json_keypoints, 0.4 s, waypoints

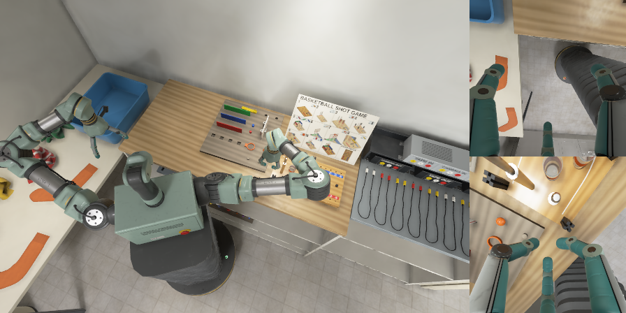R 201 -512 147, 3 -2 -100, -82 57 -4, 33, tips 0 -24 147, 22 12 146, -21 12 147. L 398 213 329, 0 0 -100, 0 -100 0, 142, tips 0 82 147, 71 -41 147, -71 -41 147. Base. Camera -330 -201 1277, 47 -11 -87, -24 -97 0
{"right": {"points": [197.3, -509.2, 266.5, 222.7, -526.8, 147.6, 179.1, -496.6, 145.6], "thumb": [0.0, -24.5, 147.0], "index": [21.5, 12.0, 146.2], "middle": [-21.2, 12.1, 146.9]}, "left": {"points": [398.0, 213.5, 449.4, 398.0, 132.4, 329.4, 397.8, 294.5, 329.3], "thumb": [0.0, 82.0, 146.6], "index": [71.1, -41.1, 146.5], "middle": [-71.1, -41.0, 146.5]}, "base": [0.0, 0.0, 0.000]}

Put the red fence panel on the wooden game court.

{"right": {"points": [350.0, -451.1, 250.2, 373.4, -467.0, 130.7, 330.0, -437.5, 129.8], "thumb": [0.0, -24.1, 146.5], "index": [20.9, 11.5, 146.3], "middle": [-21.2, 12.2, 147.0]}, "left": {"points": [399.5, 212.5, 449.0, 399.2, 131.5, 328.9, 399.1, 293.6, 329.0]}}
